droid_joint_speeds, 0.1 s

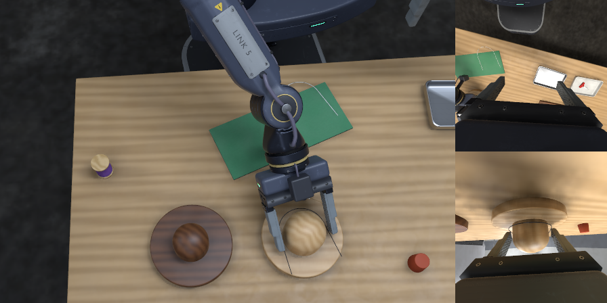R joints -2 39 8 94 -110 19 93, 678 -146 890, 81 7 -59, -9 100 0, 83. L joints -31 16 -5 77 -17 96 25, 424 135 1076, 0 0 -100, 0 100 0, 110. Torso joints 396. Camera 835 -328 1716, -37 10 -92, 23 97 1

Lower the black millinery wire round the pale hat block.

[0.04, 0.02, 0.03, 0.02, -0.12, 0.02, 0.10, 0.25, 0.00, 0.00, 0.00, 0.00, 0.00, 0.00, 0.00, 0.00, 0.000]
